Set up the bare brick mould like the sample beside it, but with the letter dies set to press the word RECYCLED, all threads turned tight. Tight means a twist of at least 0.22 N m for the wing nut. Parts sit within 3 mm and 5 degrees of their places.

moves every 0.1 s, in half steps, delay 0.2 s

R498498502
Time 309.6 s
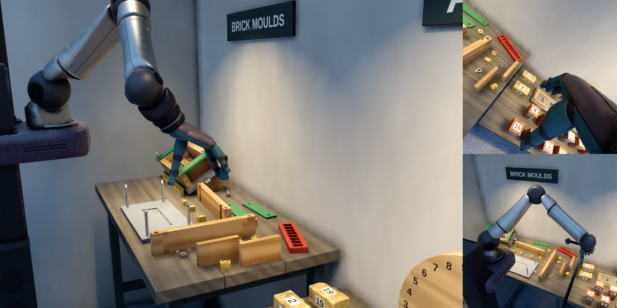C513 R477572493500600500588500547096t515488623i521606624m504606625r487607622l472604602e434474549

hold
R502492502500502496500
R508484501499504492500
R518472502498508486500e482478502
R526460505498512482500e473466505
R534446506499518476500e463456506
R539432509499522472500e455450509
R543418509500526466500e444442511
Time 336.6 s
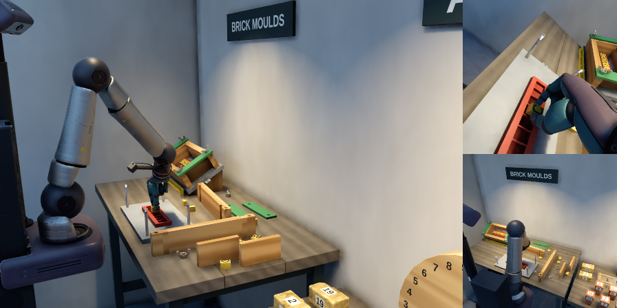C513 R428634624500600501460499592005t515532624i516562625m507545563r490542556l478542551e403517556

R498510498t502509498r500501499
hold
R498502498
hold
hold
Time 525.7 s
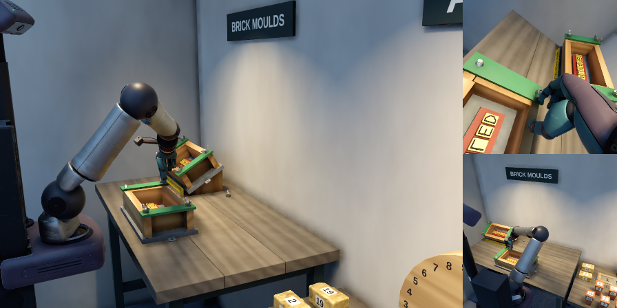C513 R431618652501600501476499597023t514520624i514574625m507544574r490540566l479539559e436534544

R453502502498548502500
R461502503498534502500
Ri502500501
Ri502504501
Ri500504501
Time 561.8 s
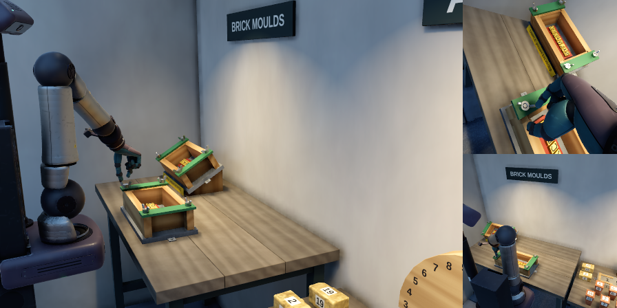C513 R399610646500600500545500589024t515511625i516559622m506543574r490540566l478540559e381513544

R527468642500442500500i501512499
R527486640502444500500
R524498620502452500500
R519504591502464500500
R512504554502478500500
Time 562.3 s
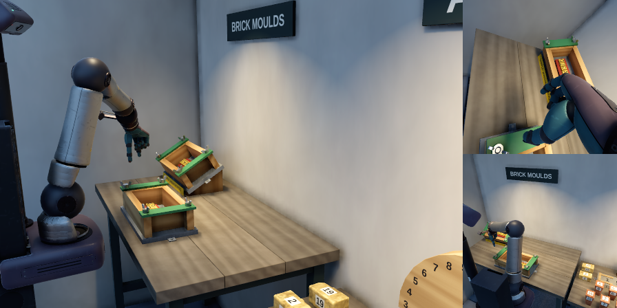C513 R403599671500600499512501599054t515499624i514593626m506543574r490540566l478540559e405519559

hold
hold
hold
hold
hold
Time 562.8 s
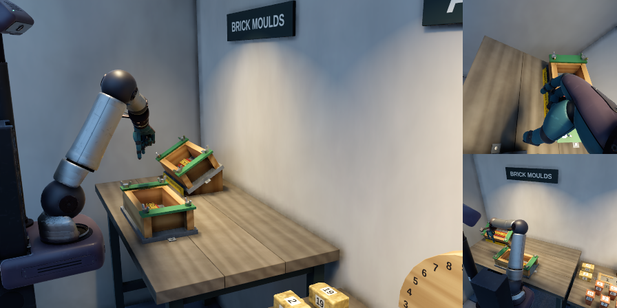C513 R406600683500600500496500600054t515499624i515594626m506543574r490540566l478540559e417526570

hold
hold
hold
hold
hold
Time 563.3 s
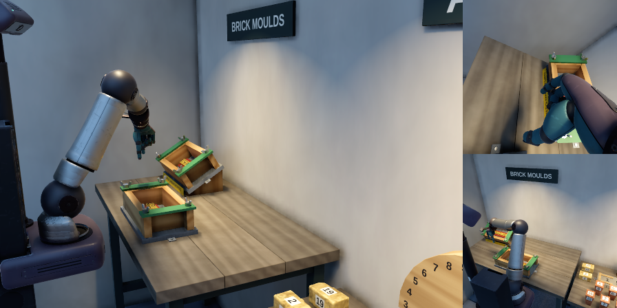C513 R406600683500600500496500600054t515499624i515594626m506543574r490540566l478540559e417526570

hold
hold
hold
hold
hold
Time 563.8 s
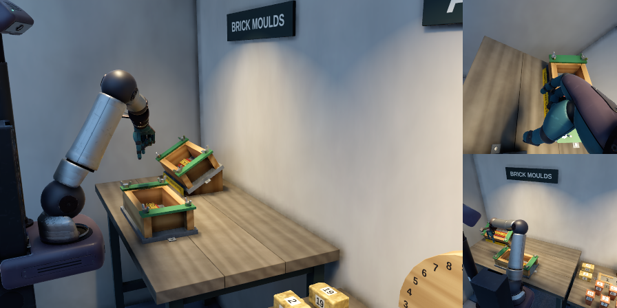C513 R406600683500600500496500600054t515499624i515594626m506543574r490540566l478540559e417526570

done
